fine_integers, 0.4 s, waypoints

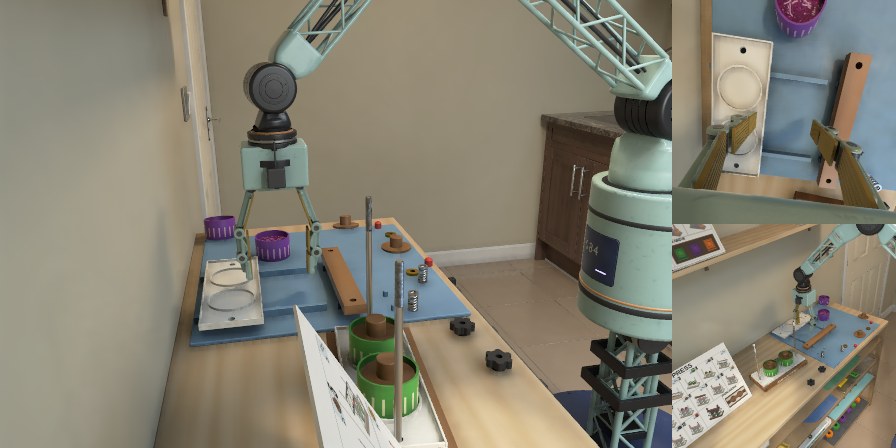R 902 103 69, 1 0 -100, -100 0 -1, 107. Camera 957 1107 486, -16 -93 -32, -98 17 -3
90243,10287,6923,-22132,22218,-55,10675

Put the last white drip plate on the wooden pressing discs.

99783,10231,7367,-22182,22272,79,12380
